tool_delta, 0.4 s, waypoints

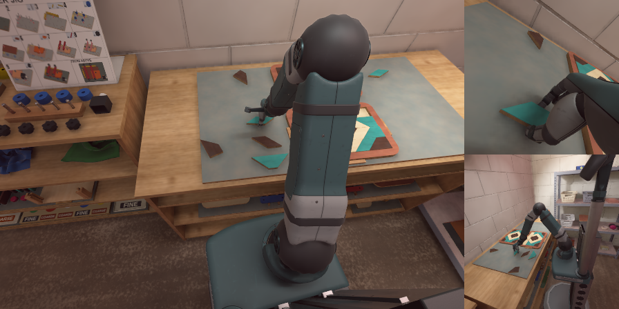R 120 684 611, -14 99 1, 18 1 98, 21, tips 15 22 124, 15 72 126, 6 44 66. Base. Head -13 57. Camera 712, 0 84 54, 100 0 0

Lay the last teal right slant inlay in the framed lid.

R497500500493522527484t502506499i500496499m500500502 B500500500 E503496
